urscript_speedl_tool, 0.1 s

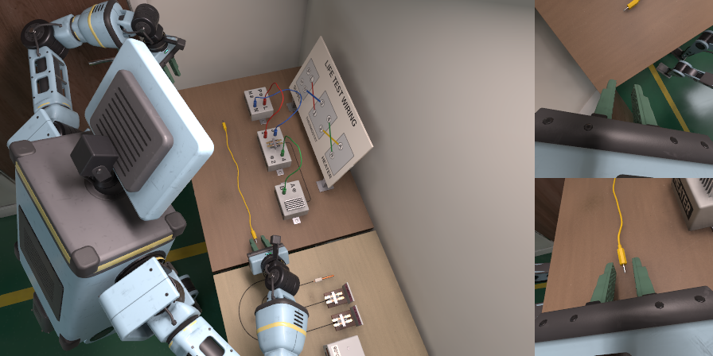R 19 1147 334, -31 63 71, 94 8 33, 26. L -268 993 849, 22 97 -12, -49 0 -87, 24. Base. Camera 1169, 4 90 43, 100 -4 0

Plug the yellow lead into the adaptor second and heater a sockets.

speedl(in_tool([0.092, -0.011, -0.059, -0.01, -0.66, 0.00]), a=5) # right
rq_move(195) # right
speedl(in_tool([0.097, -0.006, 0.052, 0.08, -0.42, 0.31]), a=5) # left
rq_move(197) # left
set_base([0.000, 0.000, 0.00])
